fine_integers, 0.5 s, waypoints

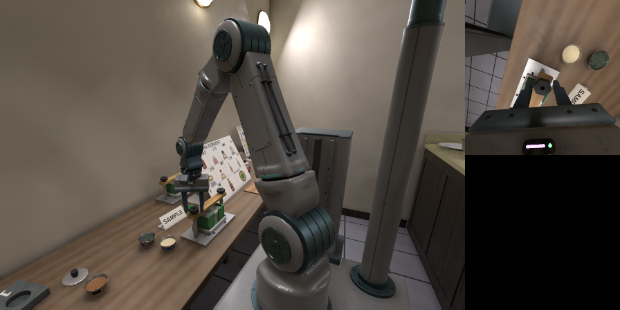R -79 -383 130, -1 0 -100, 54 -84 0, 43. Base. Camera 435 87 516, -82 -50 -27, -51 86 -1
-7865,-38291,13013,-30150,-8799,103,4311,0,0,0

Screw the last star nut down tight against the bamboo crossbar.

-7829,-38293,12998,-31131,-4077,98,1711,-45,-1,0
